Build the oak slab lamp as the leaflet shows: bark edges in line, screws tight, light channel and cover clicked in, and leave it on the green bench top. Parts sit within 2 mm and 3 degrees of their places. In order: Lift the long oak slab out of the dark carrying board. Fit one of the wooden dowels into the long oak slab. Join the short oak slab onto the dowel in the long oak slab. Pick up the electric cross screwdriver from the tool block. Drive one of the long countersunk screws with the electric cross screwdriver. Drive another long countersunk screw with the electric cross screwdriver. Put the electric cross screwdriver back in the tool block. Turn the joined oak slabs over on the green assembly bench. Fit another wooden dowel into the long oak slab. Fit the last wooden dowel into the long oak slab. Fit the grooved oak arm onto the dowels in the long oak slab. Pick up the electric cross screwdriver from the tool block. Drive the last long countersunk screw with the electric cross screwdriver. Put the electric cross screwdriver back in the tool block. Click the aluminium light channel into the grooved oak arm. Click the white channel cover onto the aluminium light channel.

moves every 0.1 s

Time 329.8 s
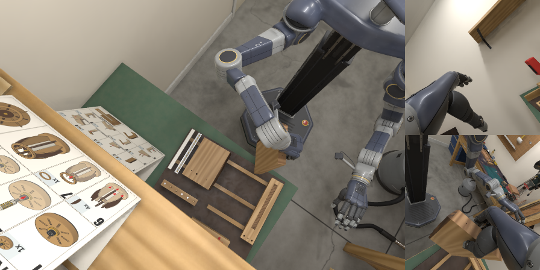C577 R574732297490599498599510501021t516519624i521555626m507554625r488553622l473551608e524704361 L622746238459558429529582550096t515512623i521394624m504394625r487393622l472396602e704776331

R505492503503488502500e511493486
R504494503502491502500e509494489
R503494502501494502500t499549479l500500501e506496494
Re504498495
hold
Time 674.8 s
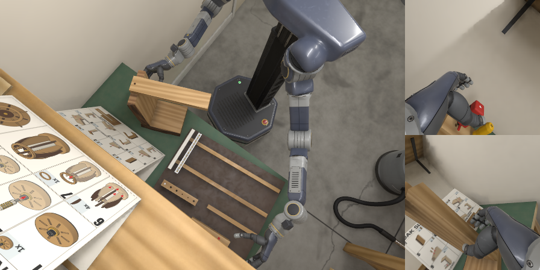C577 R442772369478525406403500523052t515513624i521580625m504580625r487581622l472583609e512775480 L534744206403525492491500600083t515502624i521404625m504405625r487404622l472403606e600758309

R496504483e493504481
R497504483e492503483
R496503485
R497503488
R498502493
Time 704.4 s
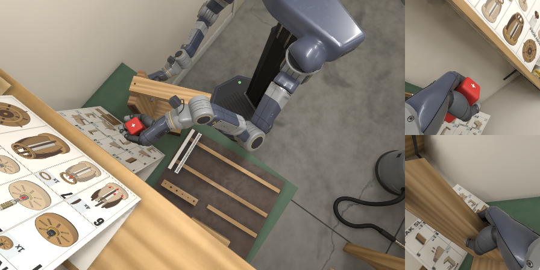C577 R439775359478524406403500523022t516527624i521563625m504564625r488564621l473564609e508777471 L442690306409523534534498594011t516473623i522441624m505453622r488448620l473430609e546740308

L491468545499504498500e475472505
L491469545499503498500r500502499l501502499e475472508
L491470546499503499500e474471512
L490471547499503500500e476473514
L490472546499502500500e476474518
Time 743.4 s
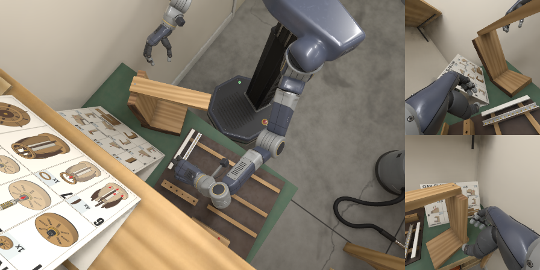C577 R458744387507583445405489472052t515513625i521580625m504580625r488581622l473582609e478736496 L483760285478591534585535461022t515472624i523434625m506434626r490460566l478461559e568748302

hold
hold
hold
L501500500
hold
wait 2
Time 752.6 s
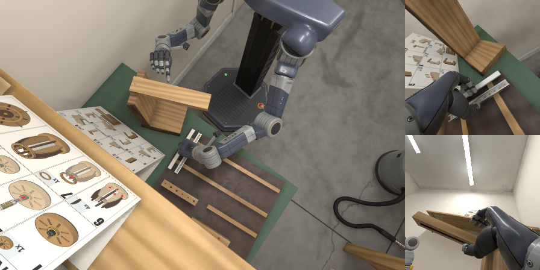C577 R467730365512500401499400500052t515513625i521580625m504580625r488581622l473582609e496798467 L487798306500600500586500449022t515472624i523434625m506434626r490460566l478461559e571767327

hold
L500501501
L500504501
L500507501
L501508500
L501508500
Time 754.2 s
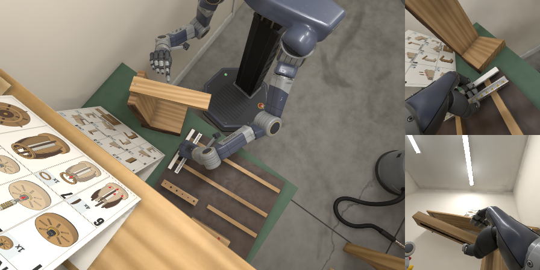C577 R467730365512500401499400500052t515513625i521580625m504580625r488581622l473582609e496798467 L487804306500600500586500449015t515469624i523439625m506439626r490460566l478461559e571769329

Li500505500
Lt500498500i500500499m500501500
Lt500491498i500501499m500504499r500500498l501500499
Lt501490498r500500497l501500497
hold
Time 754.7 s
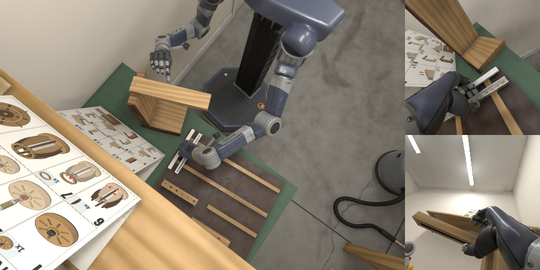C577 R467730365512500401499400500052t515513625i521580625m504580625r488581622l473582609e496798467 L487804305500600500586500449014t515469624i524440625m506440625r490460565l479461558e571769329

Lt500494499i499503500m500504499r500500497
Li499503499r500500497l500500498
Ll500499498
L501499501t501492498i499504499m500505498r500500497l500499498
L501496501t501485495i499507498m500508497l500499498
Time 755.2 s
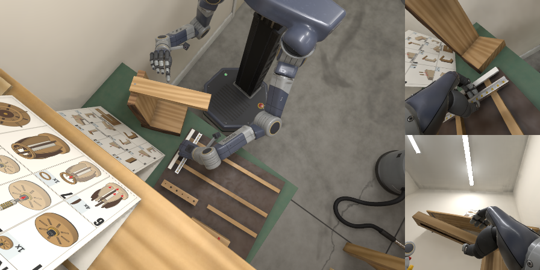C577 R467730365512500401499400500052t515513625i521580625m504580625r488581622l473582609e496798467 L487804305500600500586500449013t515469624i523440625m506440625r490460561l479460555e571769329

L501493501t502480493i499509497m499510495r500499497l500499498
L501488501m499510495l500499498
L501485501t502479493i499510497m499511495r500499498l500499498
L500483501r500499498
L500484501
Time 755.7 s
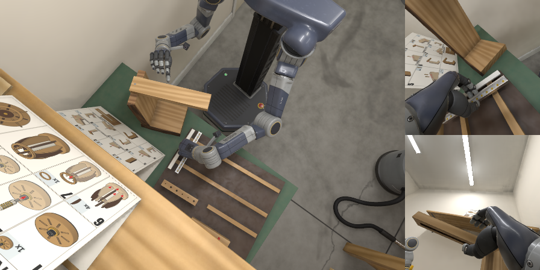C577 R467730365512500401499400500052t515513625i521580625m504580625r488581622l473582609e496798467 L487798306500600500586500450012t516468624i524441625m506441625r490459557l478459551e571767327

L500487501
L501491501i498510496r499499499
L501495501
hold
hold
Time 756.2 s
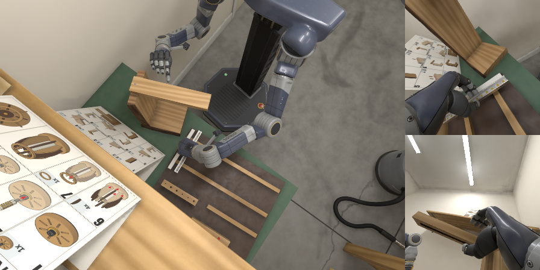C577 R467730365512500401499400500052t515513625i521580625m504580625r488581622l473582609e496798467 L487794306500600500586500449012t516468624i524441625m506441625r490458556l478459551e570765326

L502496500e502496497
L503492500499501501500
L504489501496502503500
L504488502493502505500
L505487504490503507500
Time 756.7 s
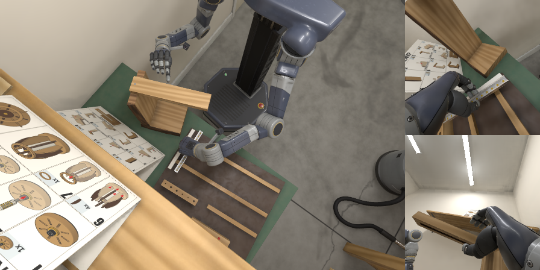C577 R467730365512500401499400500052t515513625i521580625m504580625r488581622l473582609e496798467 L488790305496600494585500448012t516468624i524441625m506441625r490458556l478459551e573766326

L506487505488503509500
L506488505486503510500
L505489505485503511500
L505490506485502511500
L505491506485501510500
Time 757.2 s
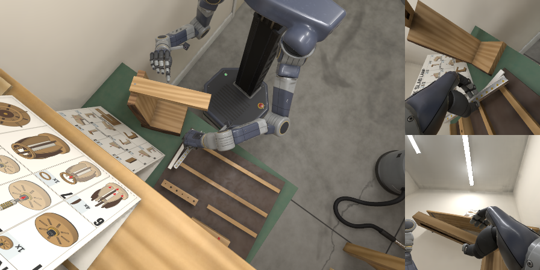C577 R467730365513500401499400500052t515513625i521580625m504580625r488581622l473582609e496798467 L490783307477592469582502443012t516468624i524441625m506441625r490458556l478459551e582773330

L504491505485501510500
L504491505485501510500
L505491505484500510500e515515514
L505492504484498509500
L504493504484497508500
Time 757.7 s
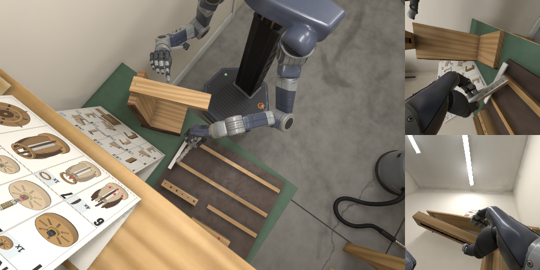C577 R467730365513500401499400500052t515513625i521580625m504580625r488581622l473582609e496799467 L492778308462574444582499443012t516468624i524441625m506441625r490458556l478459551e590782338

L504493505483497507500
L504493505483497506500
L503493504483496505500
L503494504482495504500
L503494504482495503500
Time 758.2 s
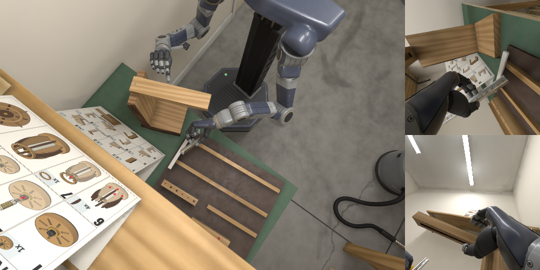C577 R467730365513500401499400500052t515513625i521580625m504580625r488581622l473582609e496799467 L493774309460551424586492449012t516468624i524441625m506441625r490458556l478459551e593790350

L502495504482495501500
L501496504483494499500
L501497505483494498500
L501497504482494498500
L501497504482494497500
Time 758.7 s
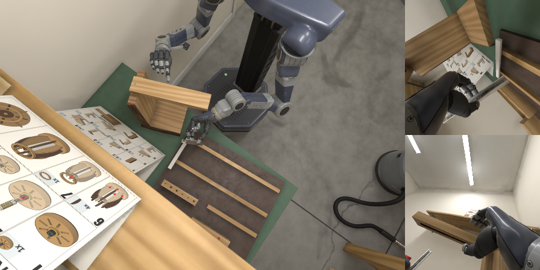C577 R467730365512500401499400500052t515513625i521580625m504580625r488581622l473582609e496799467 L494771310470520407591475466012t516468624i524441625m506441625r490458556l478459551e593796361

L500497505483493496500
L499498505483493496500
L499497505483493496500
L499497505483493495500
L499498505484493495500
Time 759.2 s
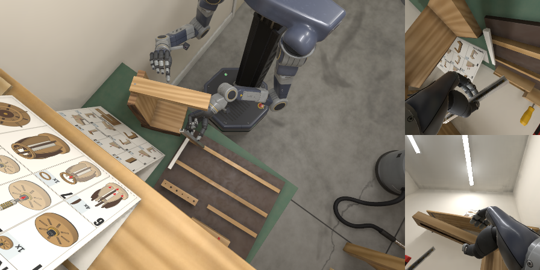C577 R467730365512500401499400500052t515513625i521580625m504580625r488581622l473582609e496799467 L493768312483491402591460488012t516468624i524441625m506441625r490458556l478459551e590798368

L500498503490496497500
hold
L502499500
hold
L501499501499499500500
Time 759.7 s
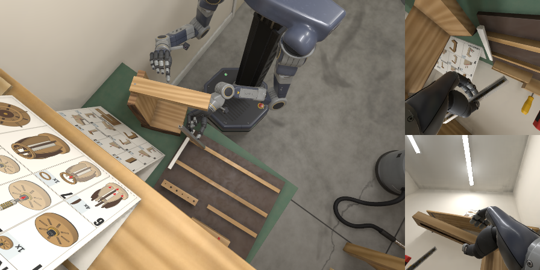C577 R467730365512500401499400500052t515513625i521580625m504580625r488581622l473582609e496799467 L493768313486483402590457494012t516468624i524441625m506441625r490458556l478459551e590799369

L499498503493497498500
L498498505487494496500
L497497508484492495500
L497496508484492495500
L497495508484492496500
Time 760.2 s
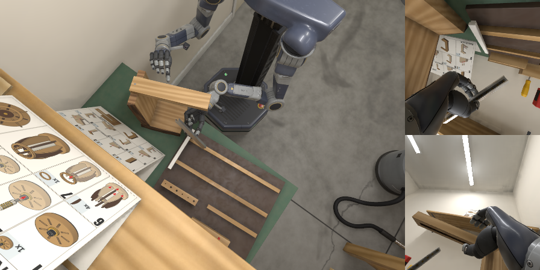C577 R467730365512499401499400500052t515513625i521580625m504580625r488581622l473582609e496799467 L492766316494463407586451514012t516468624i524441625m506441625r490458556l478459551e587798368

L497495508484492496500
L496494509484492495500
L496494510484491495500
L496494510484491496500
L496494510485491496500e483492486
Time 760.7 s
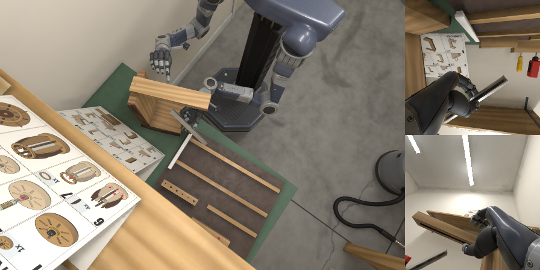C577 R467730365512500401499400500052t515513625i521580625m504580625r488581622l473582609e496799467 L490762321504437423577453542012t516468624i524441625m506441625r490458556l478459551e580796362

L496493510485491496500
L496493510485490496500
L495493510485490495500
L495492511485490495500
L495491511485490496500
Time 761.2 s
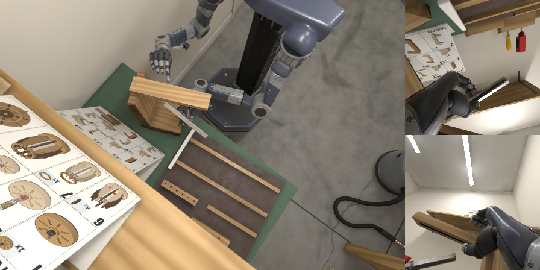C577 R467730365512499401499400500052t515513625i521580625m504580625r488581622l473582609e496799467 L487758327509417445563462568012t516468624i524441625m506441625r490458556l478459551e570791356

L495491511485490496500
L495491511485490495500
L496490512486490495500
L496490512486490495500
L496490512486489495500
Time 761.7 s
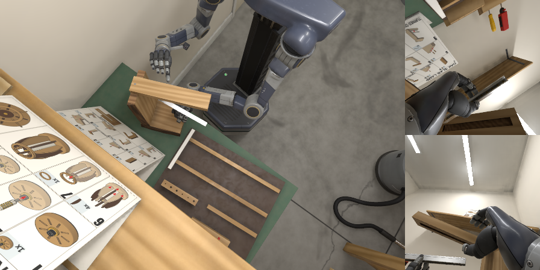C577 R467730365512499401499400500052t515513625i521580625m504580625r488581622l473582609e496799467 L484752335508404472546478586012t516468624i524441625m506441625r490458556l478459551e561787354

L495490512486489495500
L495489512486490494500
L496488511487491494500
L498487510489492495500
L499488507492494497500
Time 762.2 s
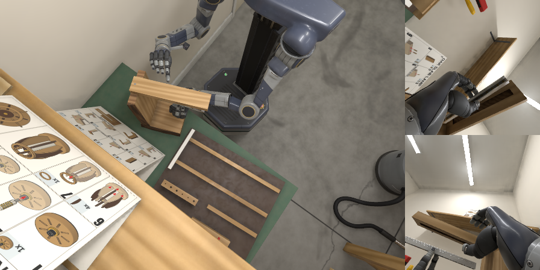C577 R467730365512499401499400500052t515513625i521580625m504580625r488581622l473582609e496799467 L481746342501400497527497596012t516468624i524441625m506441625r490458556l478459551e556784352

L499489505495496498500
L500491503497498499500
L501493501
hold
hold
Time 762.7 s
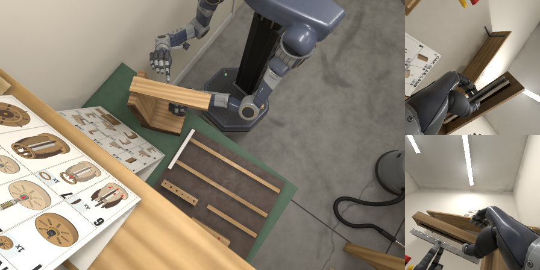C577 R467730365512499401499400500052t515513625i521580625m504580625r488581622l473582609e496799467 L480742343499400502524502597012t516468624i524441625m506441625r490458556l478459551e556783351

hold
L501499500
hold
L502499499
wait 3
L501497502504500499500
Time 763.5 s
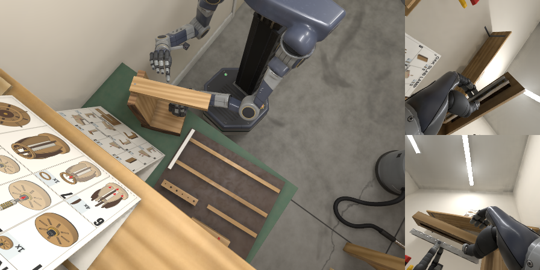C577 R467730365512499401499400500052t515513625i521580625m504580625r488581622l473582609e496799467 L480742343499400502524502597012t516468624i524441625m506441625r490458556l478459551e556783351

L501494503508499498500
L501491504510499498500
L501491503510499499500
L501492502507500499500
L501493502504500499500
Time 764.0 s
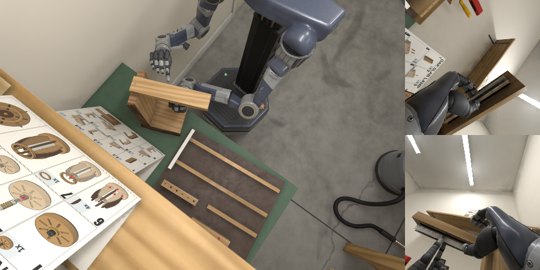C577 R467730365512499401499400500052t515513625i521580625m504580625r488581622l473582609e496799467 L480739343496401486522486596012t516468624i524441625m506441625r490458556l478459551e556784353

hold
Lm500512495r500499500
hold
hold
L502498500500500501500
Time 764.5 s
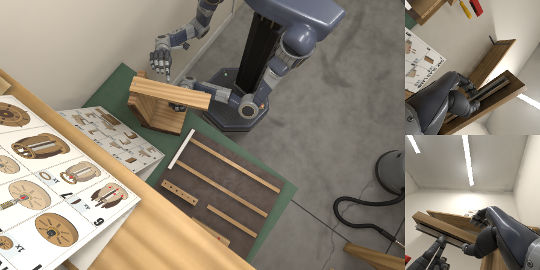C577 R467730365512499401499400500052t515513625i521580625m504580625r488581622l473582609e496799467 L480738343496401485522484596011t516468624i524441625m507441625r490457556l478459551e556784354

L502497500
L501496500
L501496500
hold
L502498501
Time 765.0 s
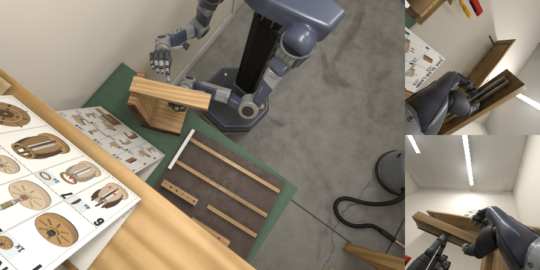C577 R467730365512499401499400500052t515513625i521580625m504580625r488581622l473582609e496799467 L480737343496401485522484596011t516468624i524441625m507441625r490457556l478459551e555784353

L502499502499500501500
L502499502498500501500
L501499500495500502500
L501499499492500502500
L501498499491500502500
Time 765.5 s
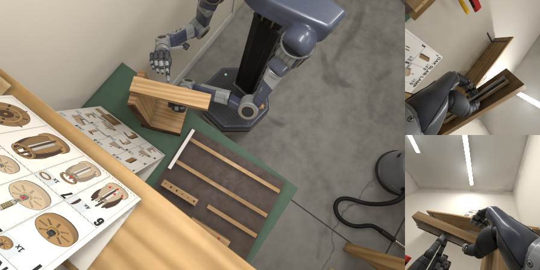C577 R467730365512500401499400500052t515513625i521580625m504580625r488581622l473582609e496799467 L480737343498400492522492597011t516467624i524440625m507441626r490457556l478459551e555783352

L501498498492500502500
L501498499495500502500
hold
L501498500
hold
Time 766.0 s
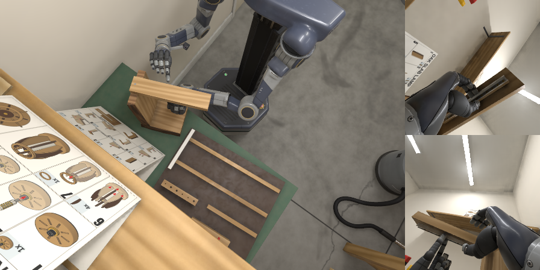C577 R467730365512499401499400500052t515513625i521580625m504580625r488581622l473582609e496799467 L480736343501400500522500597012t516467624i524440625m507441626r490457556l478459551e554782351

hold
hold
R502499496t500505500i500499500m500499500r500497500l500498500
R504499491t501512499i500495500m500497500 Lm498512494
R505500485t500505500i500498500m500499500r500498500
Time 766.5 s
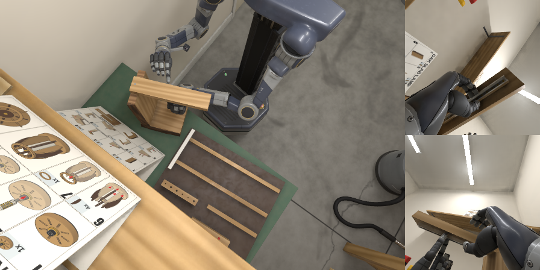C577 R468730362513499401499400500043t516520624i521577625m504579625r488578622l473581609e495798467 L480736343501400500522500597011t516467624i524441625m506441625r490457556l478459551e554782351

R505500481500499501500t500498500i500499500m500498500
R505499479
R505499479
R505499479t500499500
R504499480
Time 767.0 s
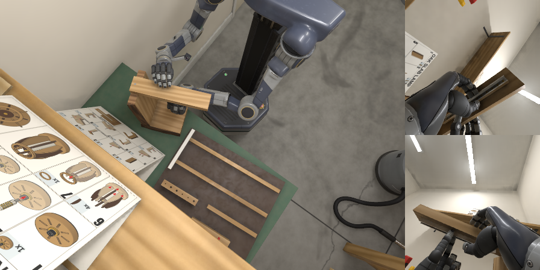C577 R470730351514500401500400500047t515516624i521578625m504578625r488578622l473581609e488796461 L480736343501400500522500597011t516467624i524441625m506441625r490457556l478459551e554782351

R503499484
R502499489
R502499495
hold
hold
Rt500504500i500496500m500496500r500496500l500496500
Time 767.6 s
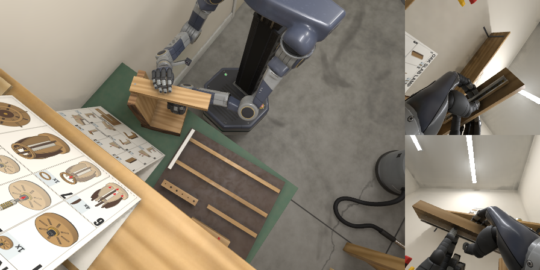C577 R470730346513500401500400500047t515516624i521578625m504577625r488578622l473580609e485795458 L480736343501400500522500597011t516468624i524441625m506441625r490457556l478459551e554782351

Rt500505500i500495500m500495500r500495500l500495500
Rt500505500i500495500m500495500r500495500l500495500
Rt500504500i500495500m500495500r500495500l500495500
Rt500504500i500495500m500495500r500495500l500495500
Rt500504500i500495500m500495500r500495500l500495500
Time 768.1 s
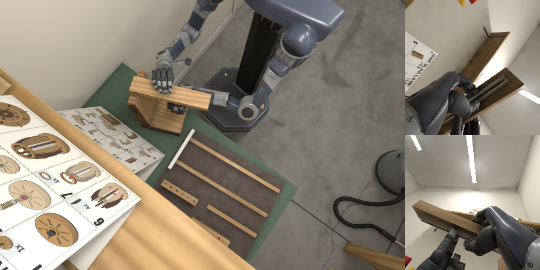C577 R470730346513500401500400500032t515523625i521569625m504569625r488570622l473572609e485795458 L480736343501400500522500597011t516468624i524441625m506441625r490457556l478459551e554782351

Rt500505500i500495500m500495500r500495500l500495500
Rt500505500i500499500m500499500r500495500l500495500
Rt500501500i500499500m500499500r500499500l500494500
Rt501512497i500493498m500496498r500497499
Rt502528490i499484495m500491497r500495498l500499500
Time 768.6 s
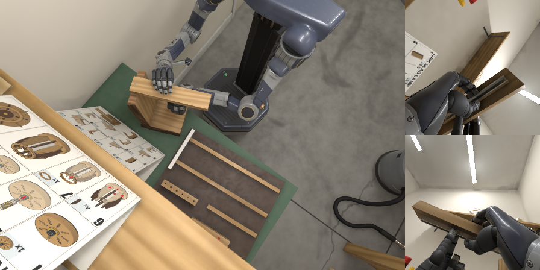C577 R470730347513500401500400500026t515526624i521567625m504568625r487567622l472567610e485795458 L480736343501400500522500597011t516467624i524441625m506441625r490457556l478459551e554782351

Rt505542480i499476491m501487495r501493498l500497499
Rt505543477i499475490m501486494r501493498l500496499 Li498509497m500513493
Rt505542478i499474490m501485494r501493498
Ri499474490r500493498
Rl501496500
hold
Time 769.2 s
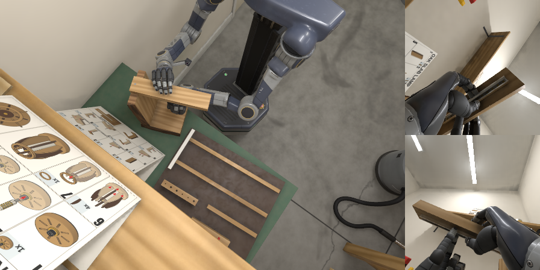C577 R470730346513499401501400501022t516530623i522566625m505567625r487567622l473567609e485795458 L480736343501400500522500597011t516467624i524441625m507441625r490457556l478459551e554782351

R502500501
hold
hold
Rr501492498
hold
hold
hold
Rt505541479
hold
hold
Rl501495499
hold
hold
Rl500496499
hold
hold
hold
Rl501496499
hold
hold
Rt505541479l501497500
hold
hold
Rl500497499
hold
hold
hold
hold
hold
hold
Rl501497500
Rr500492497
hold
Rm500486495
hold
Rr501492498
hold
hold
Ri498473489
Li499508497m498514492
hold
hold
hold
Rl500497499
hold
hold
hold
Rr501492497
hold
hold
hold
Rt506541479r500493498
hold
R502500501
Rm500485494
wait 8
Rt505540480l501497500
hold
hold
hold
hold
hold
hold
hold
Rl500497500
Rr501492498
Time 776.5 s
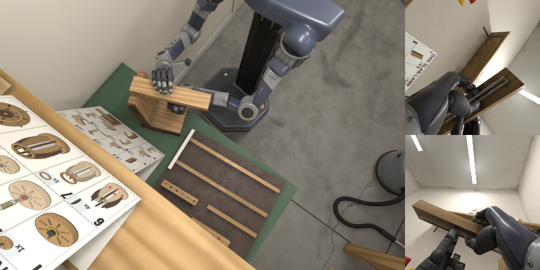C577 R470730346513499401501400501022t516529624i523566625m504566625r489567621l473566609e485795457 L480736343501400500522500598011t516467624i524441625m506441625r490457556l478459551e554782351

hold
Rl500496499
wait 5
Rr500492497
Rm501485494
Rl501497499
Rr500493498
hold
Rl500497500
hold
Ri497473489
hold
hold
Ri505475491r501492497
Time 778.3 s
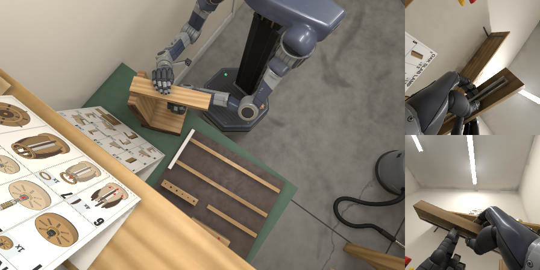C577 R470730346513499401501400501022t515529623i515566625m503566625r488566621l472566609e485795457 L480736343501400500522500597011t516467624i524441625m506441625r490457556l478459551e554782351

hold
hold
R502500501501500499500t504540480i499473489r500493498
Rr500493498
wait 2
Ri496473488
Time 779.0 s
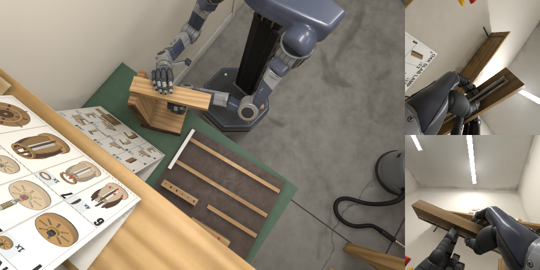C577 R470730346513499401500400501022t517529624i524566625m504566625r488566621l474567609e485795458 L480736343501400500522500597011t516468624i524441625m506441625r490457556l478459551e554782351

hold
Ri494472488
R503501501i489471487
Ri493471487m501486494
Rt506541480i502475490r501493498l501497499
Rt505536484i502478492m501488495r501494498
Rt502516495i501491497m500495498r500497499l500499500
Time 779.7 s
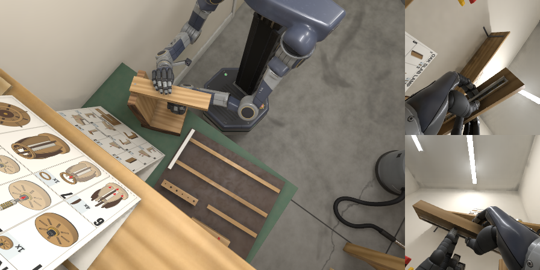C577 R470730346513499401501400501022t515529624i520566625m505566625r488566621l473566609e485795458 L480736343501400500522500597011t516467624i524441625m506441625r490457556l478459551e554782351

Rt500499500i499500500m499500500r500501500l500501500
Rt499498500i499501500m499501500r500502500l500502500
Rt499497500i499502500m500502500r500503500l500503500
Rt500497500i499503500m500503500r500504500l500504500
Rt500489500i500510500m500510499r500510500l500510500
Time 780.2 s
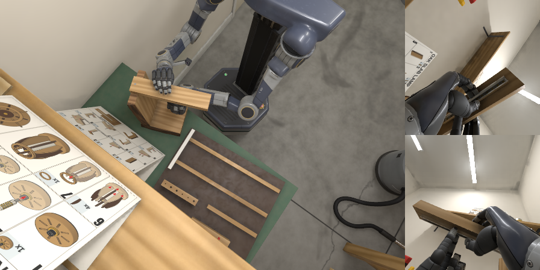C577 R470730346513500401500400500030t515525624i518570625m504570626r488571621l473571609e485795458 L480736343501400500522500597011t516467624i524440625m506441625r490457556l478459551e554782351

Rt500486500i502516499m500516499r500512500l500512500
Ri503511500m500511500r500509500l500509500
Rt500494500i502504500m500504500l500505500
Rl500503500
Rt500500501
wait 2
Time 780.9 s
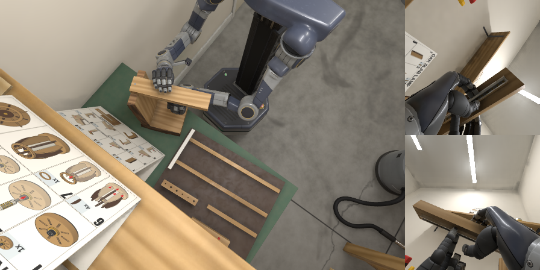C577 R470730346513500401500400500055t515512625i520582625m504582625r488582621l473583609e486795458 L480736343501400500522500597011t516467624i524440625m506441625r490457556l478459551e554782351

hold
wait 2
R501500503
R501500507
R500500512
R499500517e504502512 L502501500
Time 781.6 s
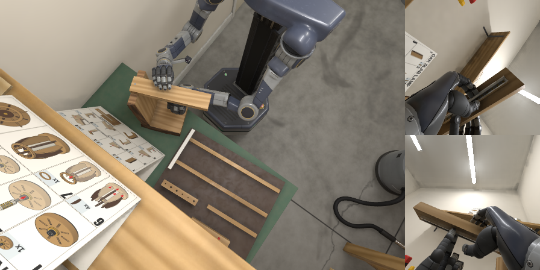C577 R470731350513500401500400500054t515513625i520582625m504582625r488582621l473584609e487796460 L480736343501400500522500597011t516467624i524441625m506441625r490457556l478459551e554782351

R499500522501500500500
R499501526 L501502501
R499502525
R499501521
R500500515
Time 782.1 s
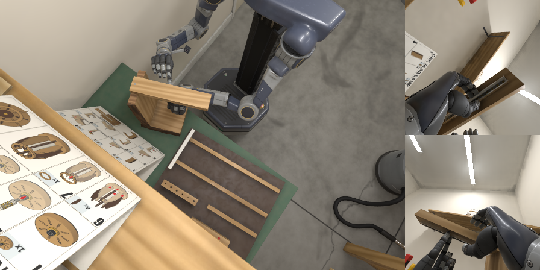C577 R469731362513501401500400499054t515513625i520582625m504582625r488582621l473584609e494798466 L480736343501400500522500598011t516467624i524440625m506441625r490457556l478459551e554782351

R500500510
R501500506
R501500502
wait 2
L501501500t502482494i499506498m499512493
L501500500500500500500t501492498i499503499m500505497
Lt500501500i500499500m500499500
